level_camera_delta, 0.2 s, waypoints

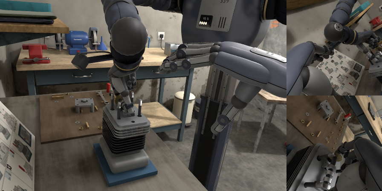R -35 240 551, 23 96 12, -41 -2 91, 60, tips 15 -4 124, 15 98 125, 6 43 74, -10 41 64, -22 40 57. L 90 120 319, -51 76 40, 60 65 -47, 96, tips 15 12 123, 21 -106 124, 4 -107 125, -13 -107 121, -28 -103 103. Base. Camera 1286, 3 36 93, 100 -7 0

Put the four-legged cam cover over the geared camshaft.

R500500500t500500500i500500500m500500500r500500501l500500502 Lt500499501i500500500m500501500l500498500 B500500500
